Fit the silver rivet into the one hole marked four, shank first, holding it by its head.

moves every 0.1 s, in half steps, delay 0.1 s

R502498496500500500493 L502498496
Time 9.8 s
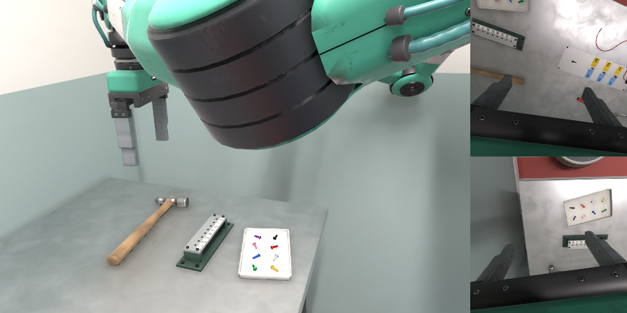C521 R525555461499600500480500402110e608534486 L461548388501600500480500402110e501502304

R502504490499508497500e489500500
R500514480498518490489e480498500
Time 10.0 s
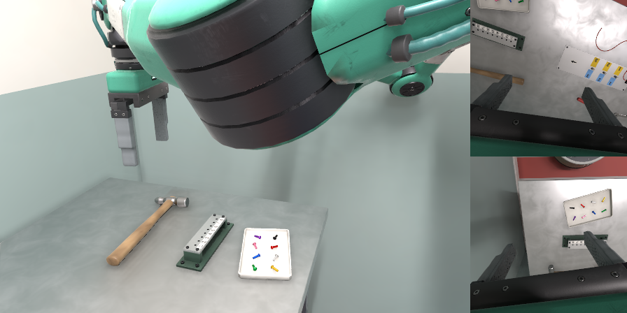C521 R525555461500600500479500402103e608534486 L461548388501600500480500402110e501502304

R499526467496532483500e470494500
R496538455492546479492e463492499
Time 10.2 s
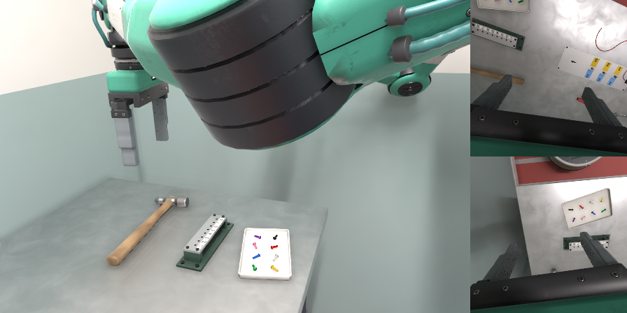C521 R524557458504600498472500404096e607534486 L461548388501600500480500402110e501502304

R495546447489556476500e464492502
R496548448486558477493e470490504
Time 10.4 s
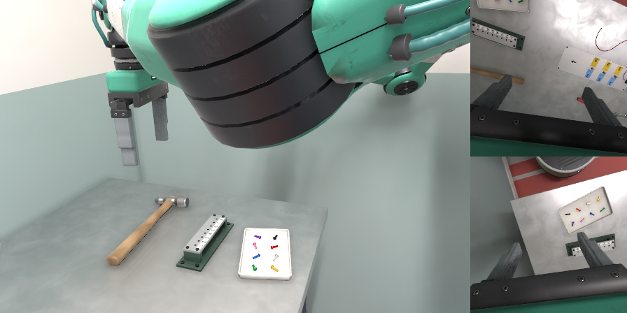C521 R524562453511599494455499411088e603533486 L461548388501600500480500402110e501502304

R496548448484558478500e478488506
R497550451481558479493e487486510
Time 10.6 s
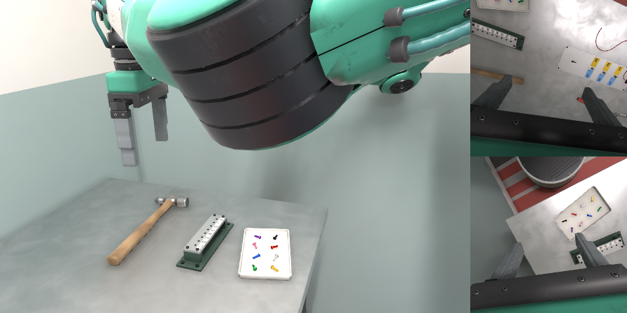C521 R523567448518597486437500422081e600532486 L461548388501600500480500402110e501502304

R495550452478558481500e494484513
R496550455476558485493e507498503
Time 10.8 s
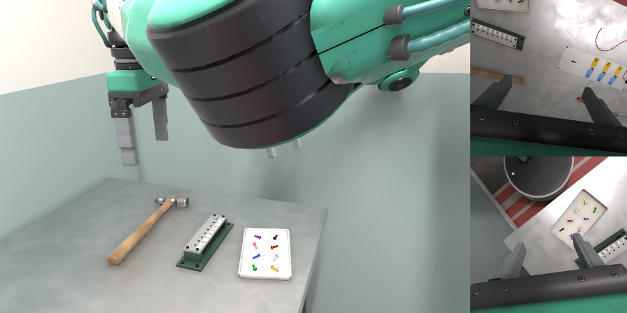C521 R522572443521594475422501437074e599531487 L461548388501600500480500402110e501502304

R494550458475558487500e522520485
R494552458474558491492
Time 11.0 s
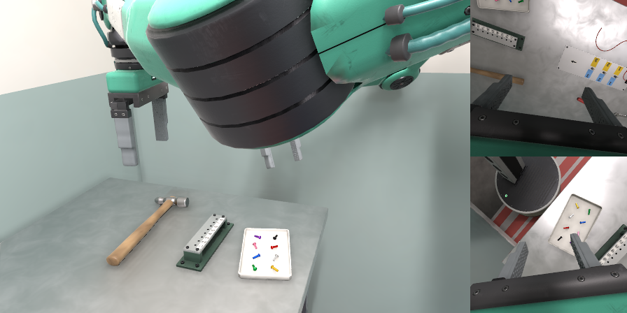C521 R521578439520591462411500454067e600530488 L461548388501600500480500402110e501502304

R492552459473558492500
R493552460472558494493
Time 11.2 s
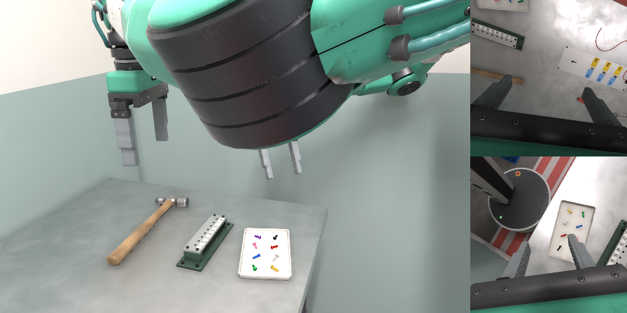C521 R521584435514586450403500474059e603534485 L461548388501600500480500402110e501502304

R494552465472556499500
R493554466472556503493
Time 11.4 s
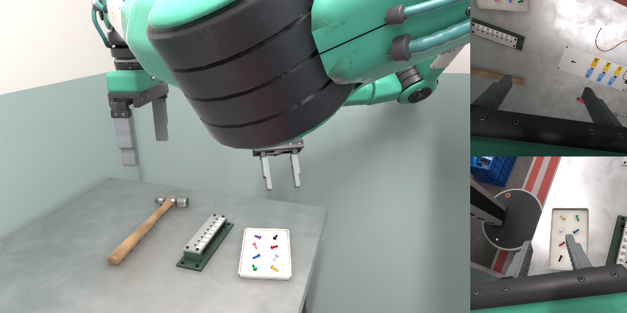C521 R520589431504580440400501494052e608538481 L461548388501600500480500402110e501502304

R494556469473558506500
R494556469473558508500
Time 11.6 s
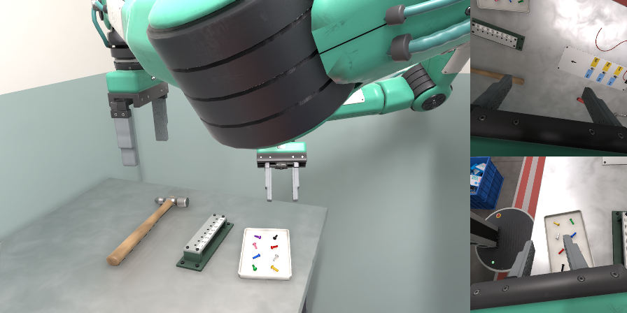C521 R519595428490573433401500514045e615542477 L461548388501600500480500402110e501502304

R494550473476552509500
R496542479481544509500
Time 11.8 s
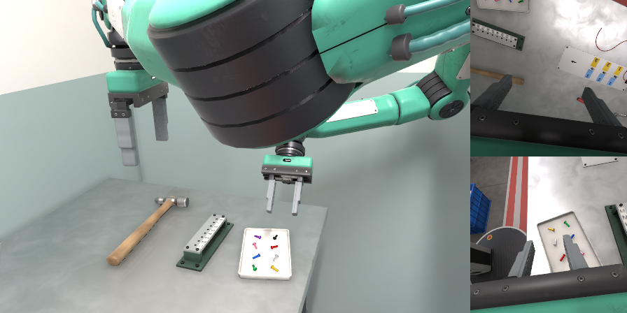C521 R518601425474566429406500534045e623546471 L461548388501600500480500402110e501502304

R497532486485534509500
R498522488491524507500
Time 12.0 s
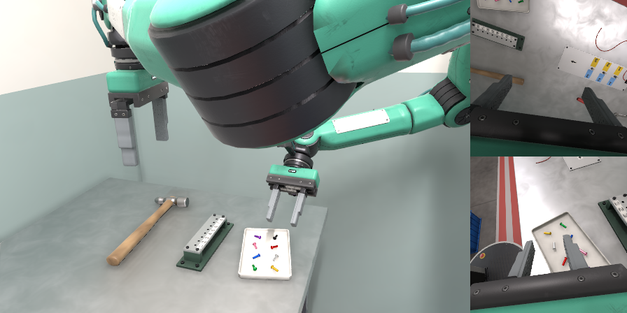C521 R518606423462561430412501548045e629549465 L461548388501600500480500402110e501502304

R499510493496514505500
hold
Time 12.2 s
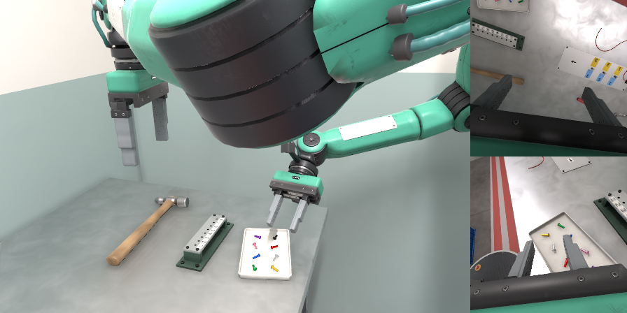C521 R518608422456558431416500554045e632551460 L461548388501600500480500402110e501502304

hold
hold
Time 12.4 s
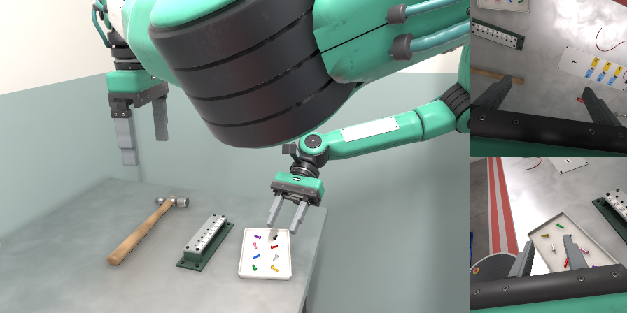C521 R518608422455557432417500555045e633551459 L461548388501600500480500402110e501502304

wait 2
R504496495
hold
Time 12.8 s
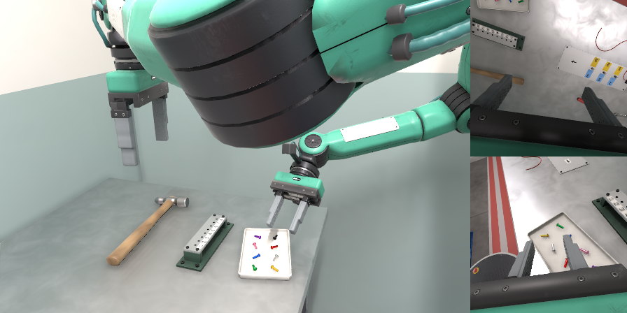C521 R518608422455557432417500555045e633551459 L461548388501600500480500402110e501502304

hold
R501498498
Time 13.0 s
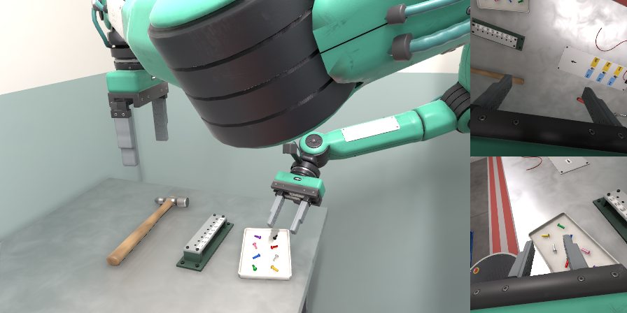C521 R518608422455557432417500555045e633551459 L461548388501600500480500402110e501502304

hold
R501500498500500500471
R497510497
R494522493500498500500
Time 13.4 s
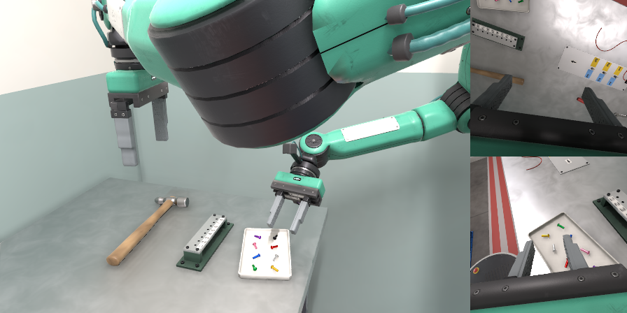C521 R518608422455557432417500555037e633551459 L461548388501600500480500402110e501502304

R491536492
R489546491502496501500
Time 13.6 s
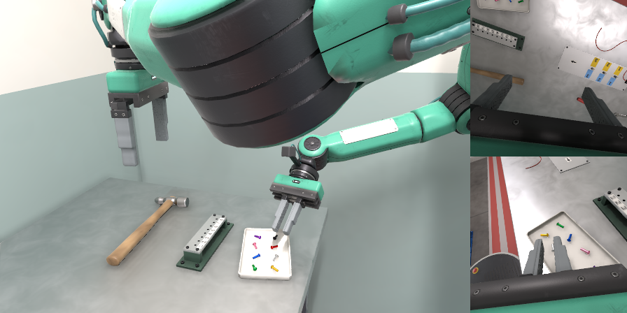C521 R517610422455557431416500555016e632552458 L461548388501600500480500402110e501502304

R491544492502496501500
R493536491502496501500
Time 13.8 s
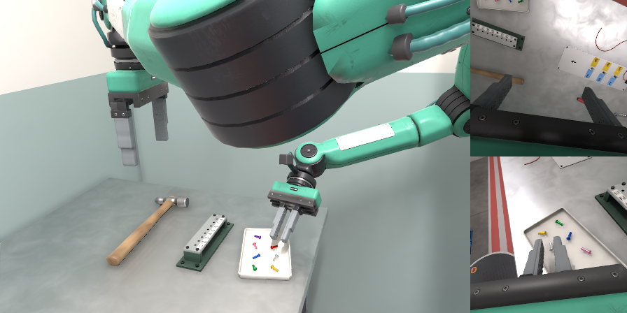C521 R516615421456557431416500554016e629553456 L461548388501600500480500402110e501502304

R496524494
R500514496
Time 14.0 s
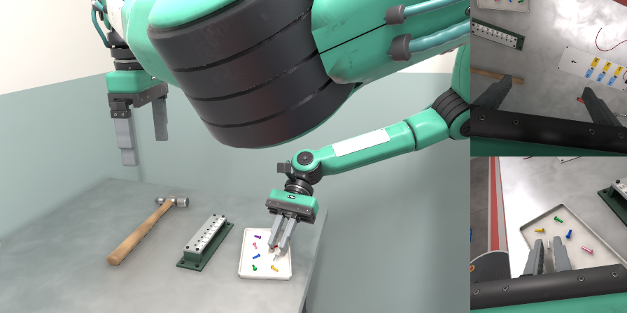C521 R515619420457557430415499552016e626554455 L461548388501600500480500402110e501502304

hold
R501500498
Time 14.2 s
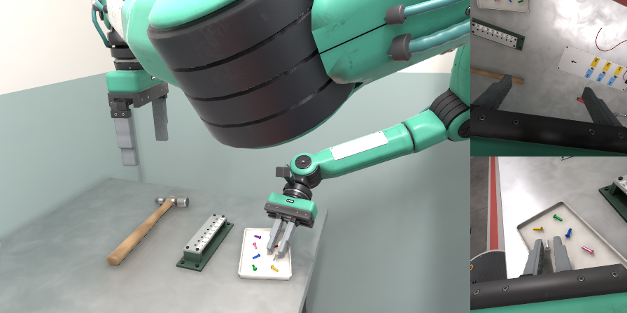C521 R515621420457558430415499552016e625554454 L461548388501600500480500402110e501502304

R501498498
hold
hold
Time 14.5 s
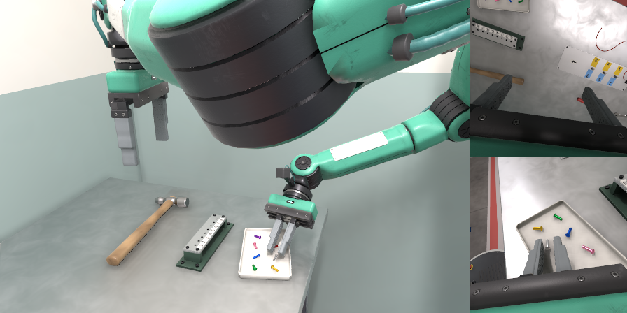C521 R515622420457558430415499552016e625554454 L461548388501600500480500402110e501502304

R502502495502500501500
R503506493504500502500
hold
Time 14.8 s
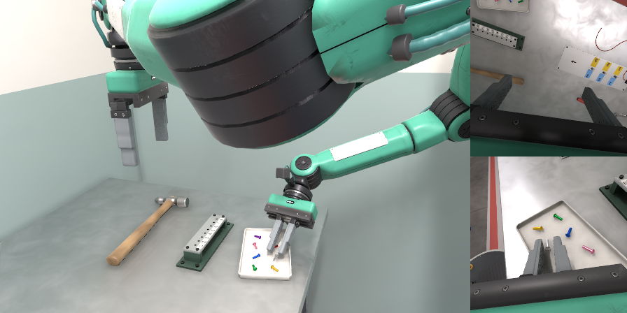C521 R515622419457558431415499552016e625555454 L461548388501600500480500402110e501502304

hold
R501498498500500500484
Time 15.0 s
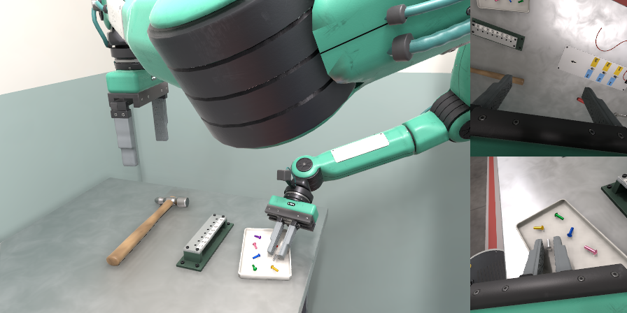C521 R515623419457558431415498552016e626555453 L461548388501600500480500402110e501502304

hold
hold
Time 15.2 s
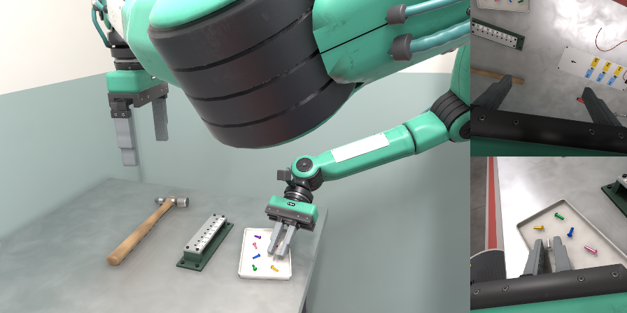C521 R515623419457558431415498552015e626555453 L461548388501600500480500402110e501502304

hold
hold
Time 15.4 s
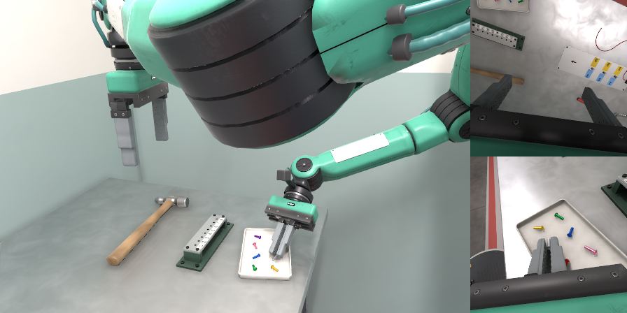C521 R515623419457558431415498552007e625555453 L461548388501600500480500402110e501502304

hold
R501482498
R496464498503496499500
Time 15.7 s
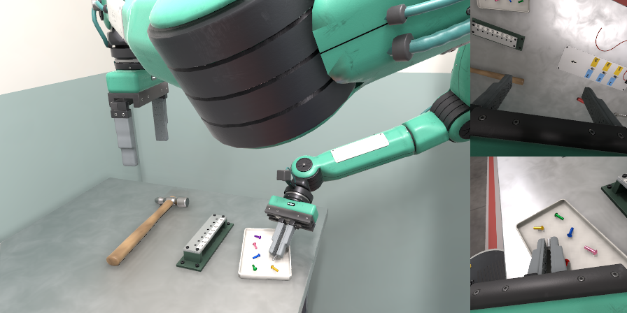C521 R515622419457558431415498552007e625555453 L461548388501600500480500402110e501502304

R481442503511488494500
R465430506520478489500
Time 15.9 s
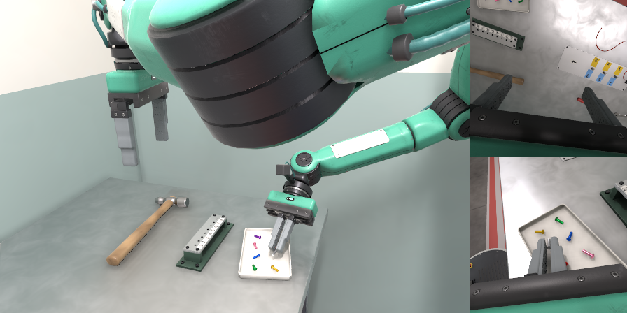C521 R514618419458560431414498550008e626554455 L461548388501600500480500402110e501502304

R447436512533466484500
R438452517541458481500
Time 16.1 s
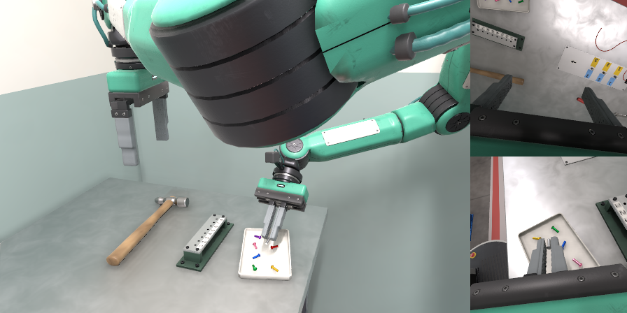C521 R510611420467567433409498542009e621552460 L461548388501600500480500402110e501502304

R432466521547454483500
R433476523549454489500
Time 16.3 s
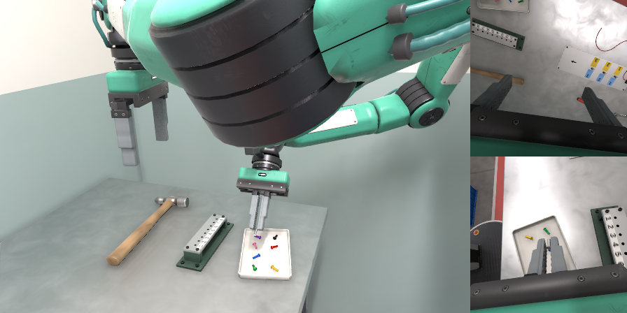C521 R502606422483579441404499527007e608549465 L461548388501600500480500402110e501502304

R435484524549454493500
R436492527550456496500
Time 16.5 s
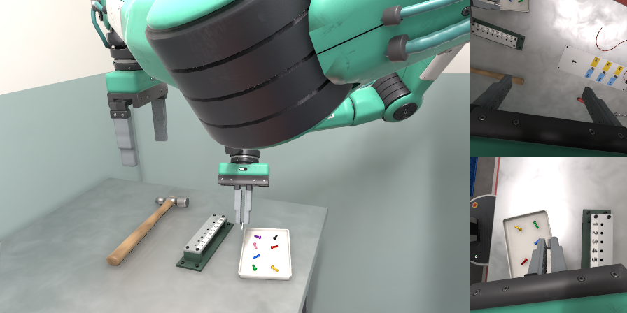C521 R495604424495588453401499510007e593545467 L461548388501600500480500402110e501502304

R436500527550456500500
R436506527549456504500
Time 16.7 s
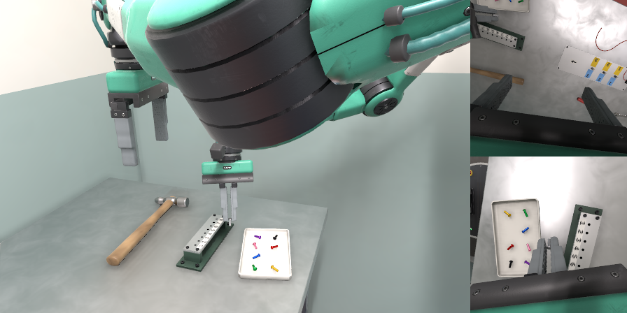C521 R488604427502595469400501494007e581541466 L461548388501600500480500402110e501502304

R443512525541462505500
R455518524532470507500
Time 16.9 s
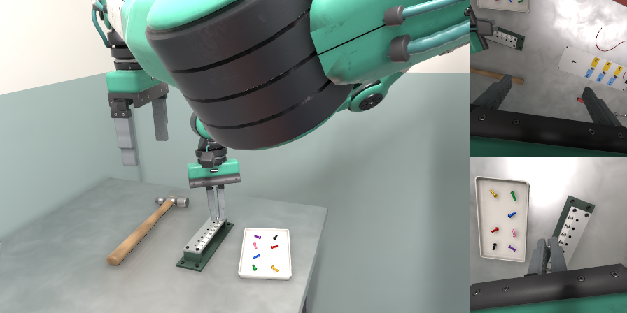C521 R482605430505599486402502478007e571537464 L461548388501600500480500402110e501502304

R472520518521482507500
R486516511511490505500
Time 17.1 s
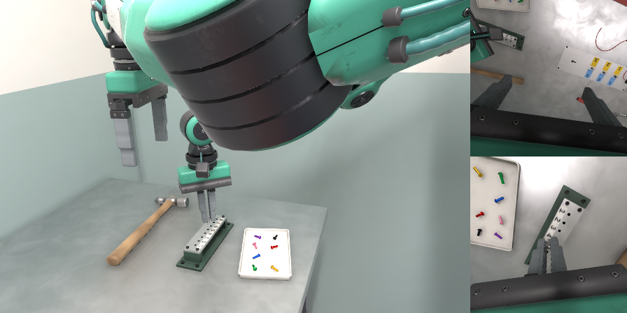C521 R477607433504600497405503469007e565535461 L461548388501600500480500402110e501502304

R496508505
hold
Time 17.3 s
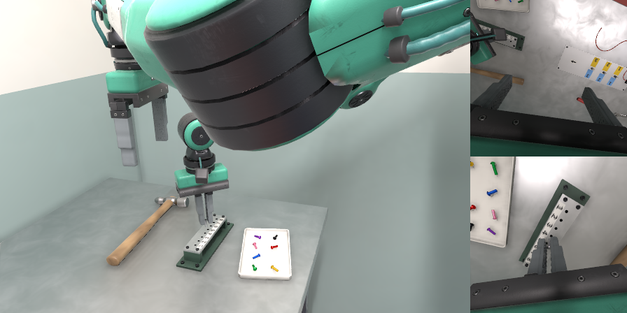C521 R476609434503600500406502467007e563534460 L461548388501600500480500402110e501502304

hold
R500504496506500501500
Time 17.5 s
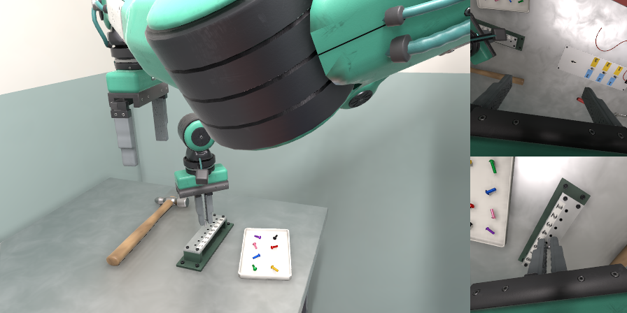C521 R476609434502600500406502467007e563534460 L461548388501600500480500402110e501502304

R498510495510500502500
R498512495510498502500
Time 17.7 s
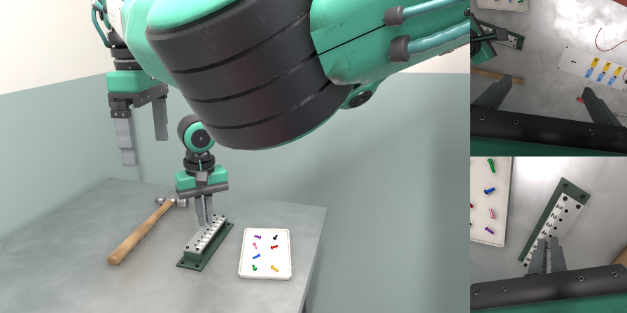C521 R476610434502600503406503467007e563534459 L461548388501600500480500402110e501502304

R499508497507498503500
R501502498505500502500
